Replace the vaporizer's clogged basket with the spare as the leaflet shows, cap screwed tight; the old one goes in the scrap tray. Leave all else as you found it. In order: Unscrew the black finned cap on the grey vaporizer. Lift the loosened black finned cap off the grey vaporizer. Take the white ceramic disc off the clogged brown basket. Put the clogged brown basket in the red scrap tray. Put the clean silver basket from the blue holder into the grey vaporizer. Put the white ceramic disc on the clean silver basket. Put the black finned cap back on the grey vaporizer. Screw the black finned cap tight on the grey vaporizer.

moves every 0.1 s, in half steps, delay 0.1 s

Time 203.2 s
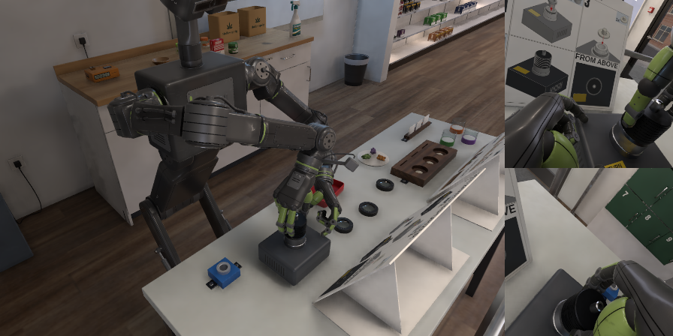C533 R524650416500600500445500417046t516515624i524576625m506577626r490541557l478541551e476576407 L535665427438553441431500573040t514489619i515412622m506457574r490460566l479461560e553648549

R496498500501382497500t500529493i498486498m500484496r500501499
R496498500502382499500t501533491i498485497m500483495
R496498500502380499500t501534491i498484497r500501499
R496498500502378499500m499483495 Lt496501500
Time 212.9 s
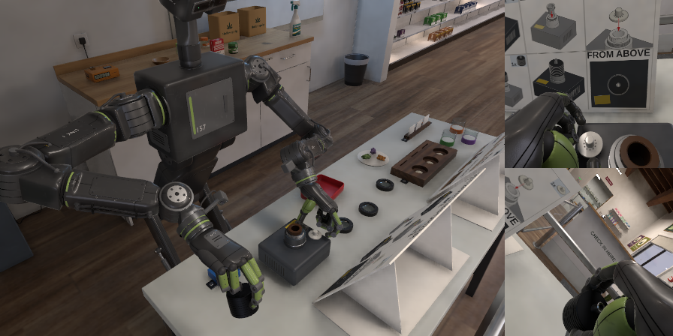C533 R493640356522589459576458450045t516515624i524575625m506577626r490543556l478542551e389588386 L536666419478587456410500544029t516483607i516423607m506456573r490460562l479461556e552649520

L499476503r500500502l500500502
L497454502m500500501r500500502l500500502
Rt501529493m500484496 L493432500r500500502
L475436494e504478456
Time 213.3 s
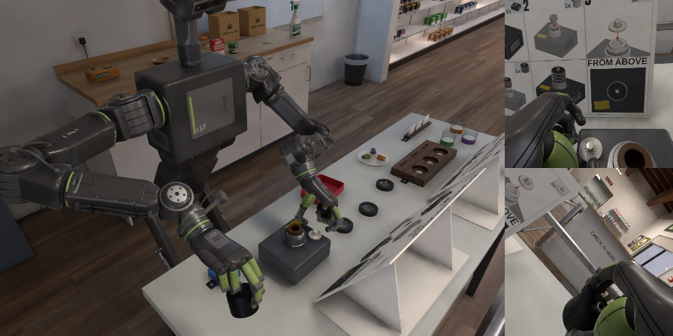C533 R493640356522589459576458450045t515516624i524575625m506577626r490543556l478542551e389588386 L536659419478587455410500544029t516483607i516423607m506456574r490460565l478461559e553648518

L449462484e489488446
L438492481
L443512483
L462522490
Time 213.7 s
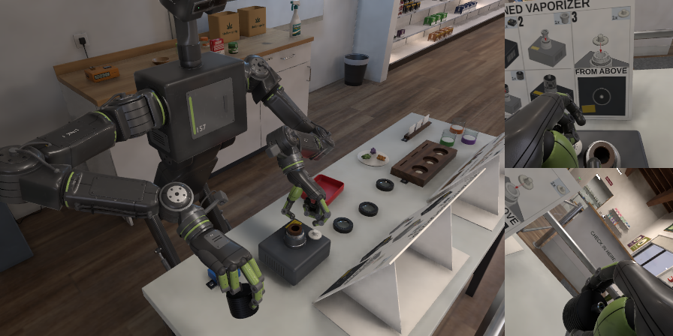C533 R493640356522589459575458450045t515516624i524575625m507577626r490543556l478542551e389588386 L524653415478587456410500544029t516483607i516423607m506456574r490460566l478461559e549646506

L485522498
L497518502
L502512503
hold
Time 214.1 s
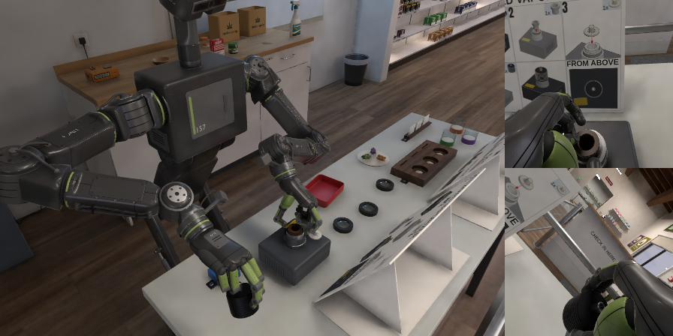C533 R493640356522589459576458450045t515516624i524575625m507577626r490543556l478542551e389588386 L522657414478587455410500544029t516483607i516423607m506456574r490460566l478461559e547648506

L499500503
hold
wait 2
Lt501495500i501505500
hold
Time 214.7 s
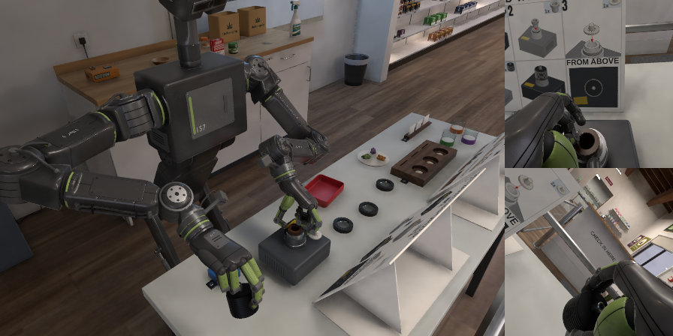C533 R493640356522589459575458450045t515516624i524575625m507577626r490543556l478542551e389588386 L522658414478587456410500544029t516483607i516423607m506456574r490460566l478461559e547649507

Li500505500
Lt500502500i500505500
Li500505500
Li500505500
